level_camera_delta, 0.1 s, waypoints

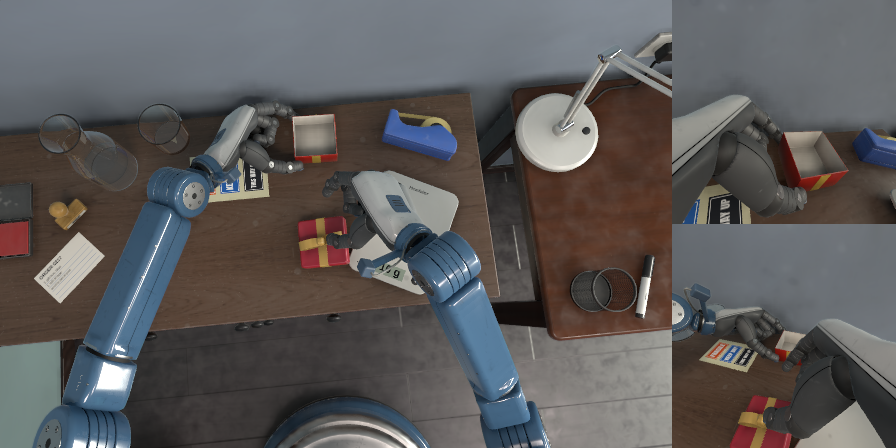R -7 961 176, -56 83 -4, -9 -1 100, 43, tips 21 22 177, 21 111 178, 9 62 105, -14 57 93, -30 55 84. L -88 1043 345, 75 66 6, 8 0 -100, 54, tips 21 -16 176, 22 -119 178, 9 -63 89, -15 -60 80, -31 -59 72. Camera 1069, 0 99 16, 100 0 0

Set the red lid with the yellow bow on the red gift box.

R510515476502500501520t500485500i500514500m500500500r500500500l500500500 L501500501500500500485t501490500i501511500m500500500r500500500l501501501
